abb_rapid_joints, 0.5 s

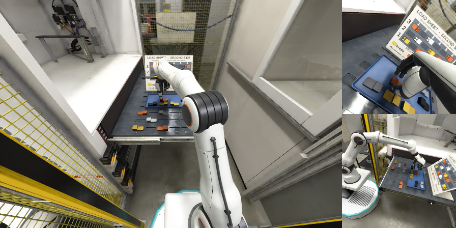R joints -19 30 69 -26 52 6, 782 240 79, 1 0 -100, 100 9 1, 34, tips 21 38 177, 34 94 178, 9 94 177, -14 57 94, -30 55 84. Torso joints 277. Base. Head 0 42. Camera 26 157 562, 74 0 -67, 0 -100 0
MoveAbsJ [-19.2,30.0,69.1,-25.6,52.3,6.0], vmax, fine, tool0;
g_MoveTo 34.3;
Set_thumb [21.3,38.4,176.5];
Set_index [33.8,94.0,177.8];
Set_middle [8.9,94.0,177.5];
Set_ring [-13.9,56.8,93.6];
Set_little [-30.1,55.5,84.1];
Set_torso [276.8];
Set_base [0.0,0.0,0.0];
Set_head [0.1,41.9];

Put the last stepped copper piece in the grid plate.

MoveAbsJ [-18.5,30.6,69.8,-24.8,49.7,6.1], vmax, fine, tool0;
g_MoveTo 34.5;
Set_thumb [21.4,38.3,176.6];
Set_index [33.7,93.5,177.8];
Set_middle [8.9,93.5,177.5];
Set_ring [-14.0,56.8,93.5];
Set_little [-29.7,55.3,84.5];
Set_base [-0.1,0.0,0.0];
